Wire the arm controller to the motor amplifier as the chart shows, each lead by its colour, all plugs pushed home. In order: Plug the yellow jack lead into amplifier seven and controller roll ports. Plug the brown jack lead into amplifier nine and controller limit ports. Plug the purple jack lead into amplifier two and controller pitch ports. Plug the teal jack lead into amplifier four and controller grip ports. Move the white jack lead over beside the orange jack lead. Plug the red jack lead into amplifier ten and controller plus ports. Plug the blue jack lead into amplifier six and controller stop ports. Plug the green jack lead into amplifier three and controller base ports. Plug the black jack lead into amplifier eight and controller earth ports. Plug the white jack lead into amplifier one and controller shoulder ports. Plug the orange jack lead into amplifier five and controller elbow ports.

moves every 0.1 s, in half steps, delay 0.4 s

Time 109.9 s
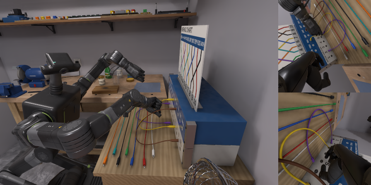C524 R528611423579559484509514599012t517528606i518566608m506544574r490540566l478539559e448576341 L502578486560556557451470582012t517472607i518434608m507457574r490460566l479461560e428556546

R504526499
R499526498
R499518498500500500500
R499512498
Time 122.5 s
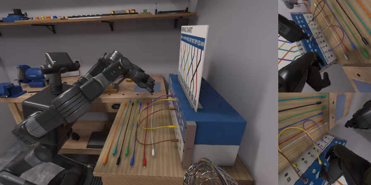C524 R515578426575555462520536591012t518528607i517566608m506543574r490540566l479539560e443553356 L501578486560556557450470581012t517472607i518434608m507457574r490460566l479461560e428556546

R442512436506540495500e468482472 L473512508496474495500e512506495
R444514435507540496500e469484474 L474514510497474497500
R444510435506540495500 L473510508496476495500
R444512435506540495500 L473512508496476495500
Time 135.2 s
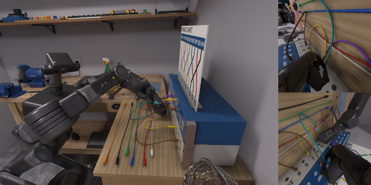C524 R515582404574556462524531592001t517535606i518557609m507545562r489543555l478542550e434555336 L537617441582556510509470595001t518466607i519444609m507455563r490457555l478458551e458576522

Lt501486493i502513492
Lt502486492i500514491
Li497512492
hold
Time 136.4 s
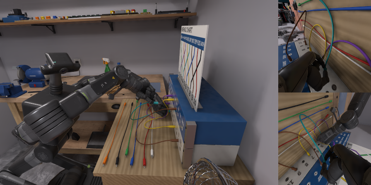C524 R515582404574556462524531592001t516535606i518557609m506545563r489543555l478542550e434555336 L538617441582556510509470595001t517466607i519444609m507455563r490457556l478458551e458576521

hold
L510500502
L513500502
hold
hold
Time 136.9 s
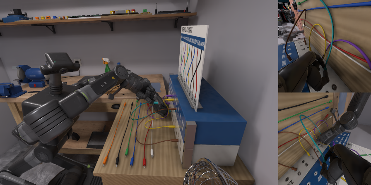C524 R515582404574556462524531592001t516535606i518557609m506545563r489543555l478542550e435556336 L539617441582556510509470595001t518466607i519444608m507455563r490457556l478458551e459576521

hold
L514500504
L515498505
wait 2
L515498505502500499500
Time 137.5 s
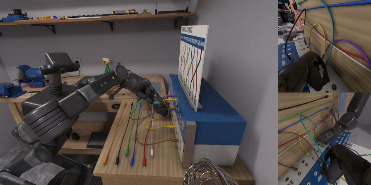C524 R515582404574556462524531592001t516535606i518557609m506545563r489543555l478542550e435556336 L539618441582556510509470595001t518466607i519444608m507455563r490457556l478458551e459577520

L517498504
hold
L511498504
hold
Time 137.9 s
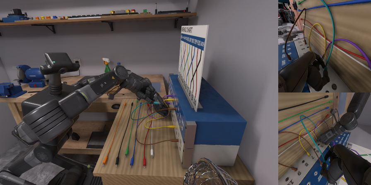C524 R515582404574556462524531592001t516535606i518557609m506545563r489543555l478542550e435556336 L540617441582557510509470595001t519466607i519444608m507455563r490457556l478458551e459577520

hold
hold
L505498503
L500496503
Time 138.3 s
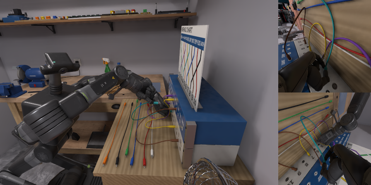C524 R515582404574556462524531592001t516535606i518557609m506545563r489543555l478542550e435556336 L541617441582556510509469595001t519466607i519444608m507455563r490457556l478458551e459577520

L494496502
L490494501
L490494501
R496496501500500500500 Lt502481488i504518488
L492496499t502481488
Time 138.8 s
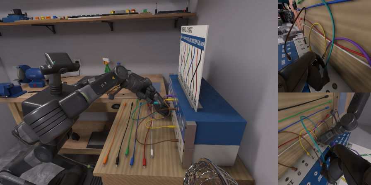C524 R515582404574556462524531592001t516535606i518557609m506545563r489543555l478542550e435556336 L541617441582556510509469595001t519466607i519444608m507455563r490457556l478458551e459577520

Lt503479486i505520485
R496498501 Lt503477484i505522483
Lt503479486i505520485m500501501r500500501
L492496499t501489494i502509492m500501505r500501502l500501501
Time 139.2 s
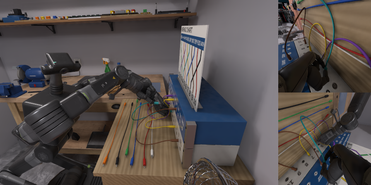C524 R516582404574556462524531592001t516535606i518557609m506545563r489543555l478542550e434555336 L540617441582556510509469595001t518465607i518444609m507455563r490457556l478458551e459577520

Lt500503498i500495497m500501506r500502505l501501504
L489494499t500508500i499490498m500501507r500503508l501502505
Lt500510501i499489499m500500504l500502505
Lt500507501i499493501r500501505l500501504
Rt499508496 L497496500t500502499i500499500m500500504l500501504
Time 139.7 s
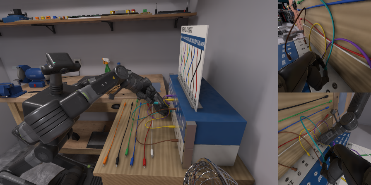C524 R515582404574556462524531592001t516535606i518557609m506545563r489543555l478542550e434555336 L540617441582556510509469595000t517464607i518443609m507456566r490457557l478459551e459576521

L494494500t500499499l500500505
L483484502i500501500l501500505
R498498501 L470470505500498500500e489478509
R500498506500498500500 L455452510500496500500e482466516
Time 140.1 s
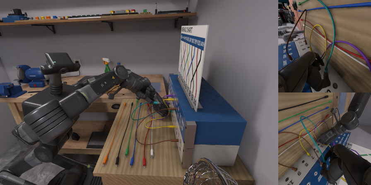C524 R515582404574556462524531592001t516535606i518557609m506545563r489543555l478542550e434555336 L539616441582556510509469595014t517473607i517433607m507456571r490460565l478461558e458576521

R502500511500494500500 L446438518503492500500l500500501e477458520
R506502516500492500500 L440428523506490500500e472456522
R510504521500490500500 L439422527507486499500l500500499e469452519
R513502524500490500500 L437418531507482499500l500500497e465448517
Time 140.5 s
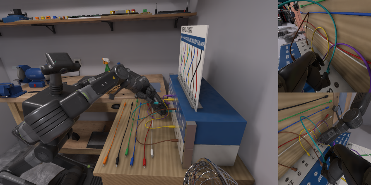C524 R516582405574556462524531592001t515535606i518557609m506545563r489543555l478542550e434555336 L535613441582556511508469595012t517472606i517434607m507456574r490460566l479461563e457574522

R511502525501490502500 L438420538506480500500e462452520
R510500523500490500500 L441428548503476500500e462460523
R509502519500490500500 L449442560500472500500l500500499e461470528
R507502518500492500500 L455456571497466500500e459476533
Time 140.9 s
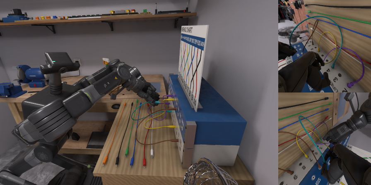C524 R517583408576556467518531593001t515535606i518557609m506545563r489543555l478542550e436556338 L524599446581555519501466594012t517472606i517434608m507456574r490460566l479461563e451565527

R509502516500492500500 L459464578497462500500
R507502518500492500500 L460468582496462498500
R507502515502494499500 L462470584496462498500
R512504514504494499500 L466474574494466500500
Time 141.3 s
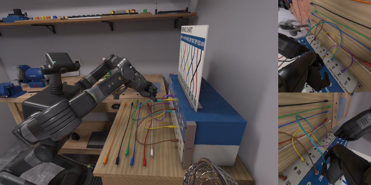C524 R520584413578556472512531594001t515535606i518557609m506545563r489543555l478542550e439557340 L513586457577554533485465592012t517472606i517434608m507456574r490460566l479461560e443557532

R521510509508494501500 L473478558497472500500
R531516502513496499500e511524498 L481486535497480500500
R541522496519498497500e513528497 L490490516
R539520493519500497500e513532494 Le496494498
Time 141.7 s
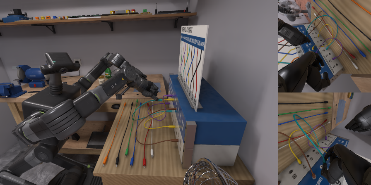C524 R522585416579556476507531595001t515535606i518557609m506545563r489543555l478542550e441559342 L505580474567555550461468587012t517472606i517434608m507456574r490460566l479461560e435555540

R529516494516500500500
R513504497509500498500
hold
R497498500502500499500
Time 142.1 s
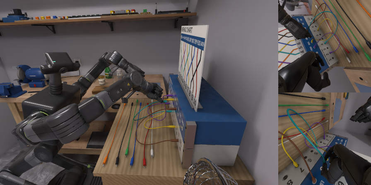C524 R529589417580558483505521598001t515535606i518557609m506545563r489543555l478542550e443563343 L501578481561556556451470582012t517472606i517434608m507456574r490460566l479461560e431555543

R499498498t502508496 L497498500
hold
hold
hold
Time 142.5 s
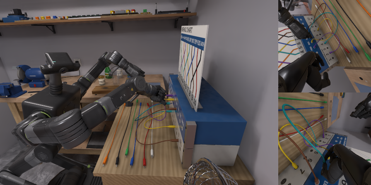C524 R532590417580558486505516599001t515535606i518557609m506545563r489543555l478542550e444567342 L501577481561556556451470582012t517472606i517434608m507456574r490460566l479461560e430554543

R504498499500500503500
R511498498500502506500t501507497i502492495
R514500498
R511500498500500503500
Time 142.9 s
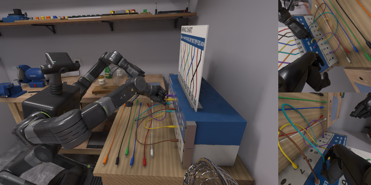C524 R532591417580559486505515599001t516535606i518557609m506545563r489543555l478542550e444567341 L501578481561556556451470582012t517472606i517434608m507456574r490460566l479461560e430554543

R507498496
R506496498
hold
Rt502509496i501491495
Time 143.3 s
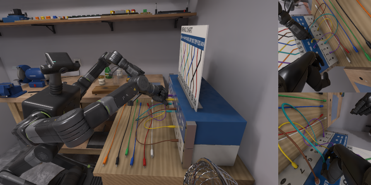C524 R534591417578561486506516599001t516535606i519556609m506545563r489543555l478542550e446568343 L501578481561556556451470582012t517472606i517434608m507456574r490460566l479461560e430554543

Rt502510495i501490494
Rt502511494i501489493
Rt501513493i501488492
Rt501514492i502487492
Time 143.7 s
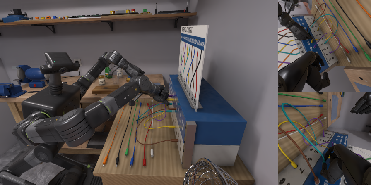C524 R535591417578561486505516599001t516535606i520556608m506545563r489543555l478542550e446568344 L501577481561556556451470582012t517472606i517434608m507456574r490460566l479461560e430554543

R496496498
R486496499t501513493i500488493
R484498500t502511494i501489494
R487502501t502507496i500493496m500500499
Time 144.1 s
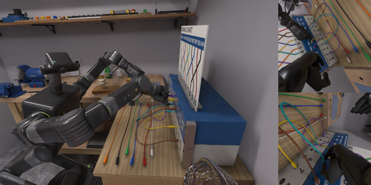C524 R535591417578561486505516599001t516535606i520556608m506545563r489543555l478542550e446568344 L501578481561556556451470582012t517472606i517434608m507456574r490460566l479461560e430554543

R497502500t502506497
R506500498
R510498499
R509498498m500500501
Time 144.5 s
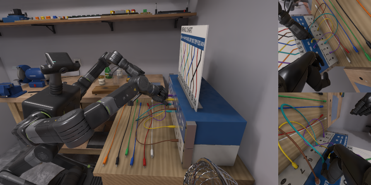C524 R534591417578561486505516599001t516535606i521556609m506545563r489543555l478542550e446568343 L501578481561556556451470582012t517472606i517434608m507456574r490460566l479461560e430554543

R504498499
Rt500508496
Rt500509495i501492496
Rt501511495i502491495
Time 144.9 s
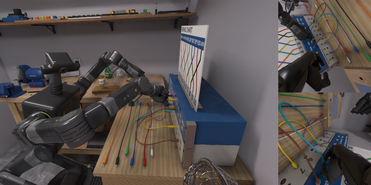C524 R535592417578561486505516599001t516535606i519556608m507545562r489543555l478542550e446569344 L501578481561556556451470582012t517472606i517434608m507456574r490460566l479461560e430554543

Rt501512494i502490494
Rt501514493i502488493
R492498499t501514492i502487492
R483498499
